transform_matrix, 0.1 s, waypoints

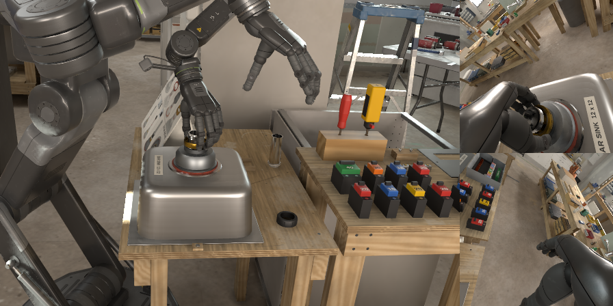R 529 -187 391, -1 0 -100, 100 0 -1, 96, tips 15 -12 123, 21 106 124, 4 106 125, -13 107 122, -28 104 102. L 313 -34 193, 0 1 -100, -77 63 0, 51, tips 16 -14 124, 21 -79 125, 4 -80 125, -13 -76 122, -28 -77 109. Base. Camera 675 -995 623, -25 88 -41, 95 30 7
right matrix: 0.000 1.000 -0.005 0.529 1.000 0.000 0.000 -0.187 0.000 -0.005 -1.000 0.391; gripper: 0.096; thumb: 0.015 -0.012 0.123; index: 0.021 0.106 0.124; middle: 0.004 0.106 0.125; ring: -0.013 0.107 0.122; little: -0.028 0.104 0.102
left matrix: -0.632 -0.775 0.004 0.313 -0.775 0.632 0.008 -0.034 -0.009 0.002 -1.000 0.193; gripper: 0.051; thumb: 0.016 -0.014 0.124; index: 0.021 -0.079 0.125; middle: 0.004 -0.080 0.125; ring: -0.013 -0.076 0.122; little: -0.028 -0.077 0.109
base: 0.000 0.000 0.000

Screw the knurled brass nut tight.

right matrix: 0.000 1.000 -0.001 0.529 1.000 0.000 0.000 -0.188 0.000 -0.001 -1.000 0.391
left matrix: -0.853 -0.521 -0.002 0.312 -0.521 0.853 -0.001 -0.033 0.002 0.000 -1.000 0.194; gripper: 0.036; thumb: 0.016 -0.027 0.123; index: 0.021 -0.069 0.124; middle: 0.004 -0.073 0.124; ring: -0.013 -0.075 0.122; little: -0.027 -0.077 0.109
